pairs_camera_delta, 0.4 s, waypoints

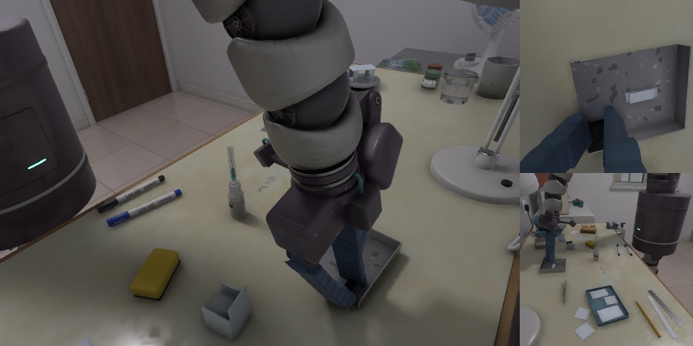R 117 137 422, 30 75 60, 61 -63 48, 18. Camera 1127, -5 -82 -58

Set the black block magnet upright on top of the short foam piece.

position x=+2 y=-16 z=+0 rotation rx=-0.1 ry=+0.3 rz=+0.1 grip=-4
